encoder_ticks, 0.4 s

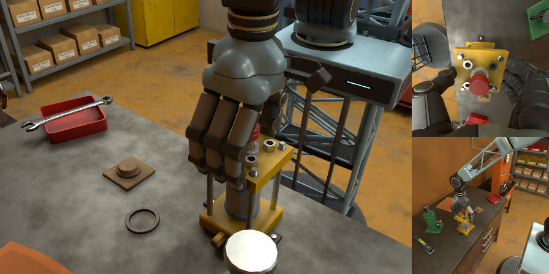R joints -5 18 8 112 -2 51 15, 622 118 1059, 0 1 -100, 100 -2 0, 97, tips 0 -62 176, 30 59 178, 0 58 178, -30 58 178. Torso joints 492. Base. Camera 1010 342 1398, -65 -49 -58, -61 79 0
1990,2248,2134,3322,2026,2625,2218,97,0,-62,176,30,59,178,0,58,178,-30,58,178,492,0,0,2048

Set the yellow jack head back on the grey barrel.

1990,2251,2134,3322,2026,2622,2219,98,0,-63,176,30,60,178,0,59,178,-30,59,178,491,0,0,2048
